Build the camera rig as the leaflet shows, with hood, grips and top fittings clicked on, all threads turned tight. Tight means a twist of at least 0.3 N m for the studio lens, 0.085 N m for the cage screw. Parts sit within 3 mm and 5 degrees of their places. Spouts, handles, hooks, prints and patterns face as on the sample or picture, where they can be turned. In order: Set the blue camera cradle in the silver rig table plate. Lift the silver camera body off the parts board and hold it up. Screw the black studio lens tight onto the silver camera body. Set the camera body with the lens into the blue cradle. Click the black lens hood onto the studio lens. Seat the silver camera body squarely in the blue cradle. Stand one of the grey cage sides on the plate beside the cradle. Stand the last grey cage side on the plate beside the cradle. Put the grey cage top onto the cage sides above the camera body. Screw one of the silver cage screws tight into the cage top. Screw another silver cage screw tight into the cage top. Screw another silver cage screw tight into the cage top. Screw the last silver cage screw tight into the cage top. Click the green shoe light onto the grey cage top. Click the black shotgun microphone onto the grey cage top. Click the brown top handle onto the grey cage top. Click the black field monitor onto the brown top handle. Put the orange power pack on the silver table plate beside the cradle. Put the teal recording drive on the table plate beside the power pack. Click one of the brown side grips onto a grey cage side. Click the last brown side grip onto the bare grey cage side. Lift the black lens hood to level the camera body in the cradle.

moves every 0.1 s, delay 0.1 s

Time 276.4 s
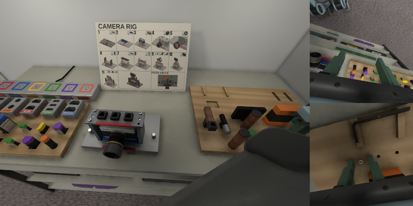C547 R633612316501600499400501505032e648543242 L414552254500600500400500497070e373516192 E473547

hold
hold
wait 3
R500487500
R499474500500499500500e500498496
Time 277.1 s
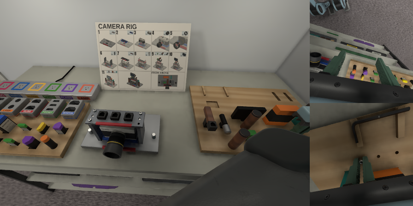C547 R633612316501600499400501505008e648543242 L414552254500600500400500497070e373516192 E473547

R492462500500497500500e500499498
R483456501500495500500e500498505
R465460502499490500500e501498514
R450468503499485500500
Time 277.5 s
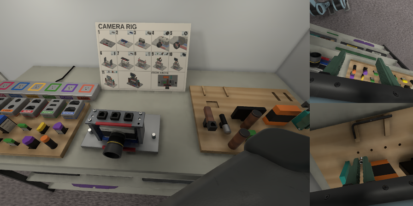C547 R631599316501600499400501502008e648542241 L414552254500600500400500497070e373517192 E473547

R442474504500482500500
R441477503500482501500e499500536
R440480502499482501500e497501543
R440482502499483501500e493498549
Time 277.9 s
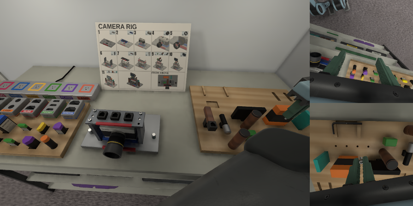C547 R607584318501600500403501477008e648541254 L414552254500600500400500497070e373516192 E473547

R438483501500483501500e488499555
R437485500500483501500
R437487499500483501500
R437490498499484501500
